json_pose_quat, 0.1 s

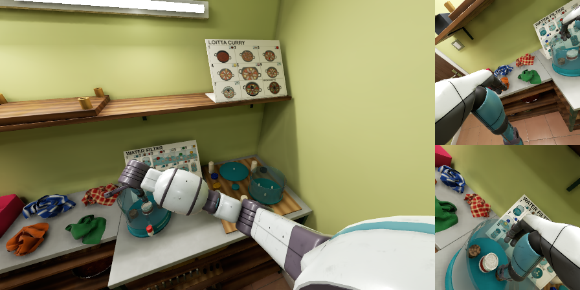R 747 -42 182, 7 -10 -99, 100 -1 7, 61, tips 21 17 153, 33 98 155, 9 99 155. L 550 372 286, 0 0 -100, -100 0 0, 119, tips 21 13 152, 30 -130 154, 6 -130 154. Base. Head -33 31. Camera 118 -49 762, 72 -47 -52, -55 -84 0
{"right": {"position": [0.747, -0.042, 0.182], "rotation": [0.061, 0.712, 0.700, -0.010], "gripper": 0.061, "thumb": [0.021, 0.017, 0.153], "index": [0.033, 0.098, 0.155], "middle": [0.009, 0.099, 0.155]}, "left": {"position": [0.550, 0.372, 0.286], "rotation": [0.001, 0.707, -0.707, 0.000], "gripper": 0.119, "thumb": [0.021, 0.013, 0.152], "index": [0.030, -0.130, 0.154], "middle": [0.006, -0.130, 0.154]}, "base": [0.000, 0.000, 0.000], "head": [-0.578, 0.542]}

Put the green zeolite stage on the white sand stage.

{"right": {"position": [0.737, -0.068, 0.214], "rotation": [0.056, 0.730, 0.681, -0.013], "index": [0.033, 0.099, 0.155]}}
